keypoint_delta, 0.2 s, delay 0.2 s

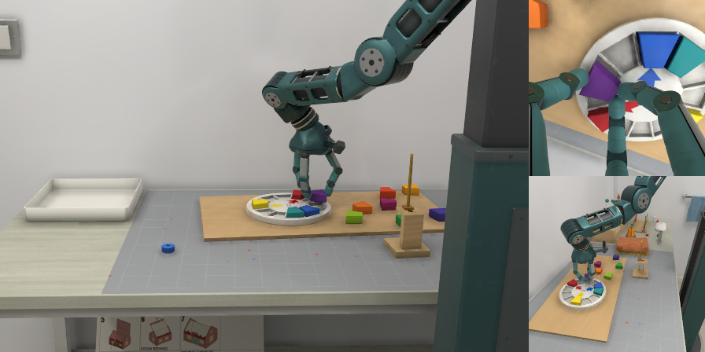R 108 438 1412, 0 100 0, -99 0 -13, 24, tips 0 -42 153, 8 5 153, -8 5 153. Base. Camera 497, 0 28 96, 100 -1 0

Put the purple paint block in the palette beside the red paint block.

R500513501485499497514499501t500513497i493496496m507496496 B500500500
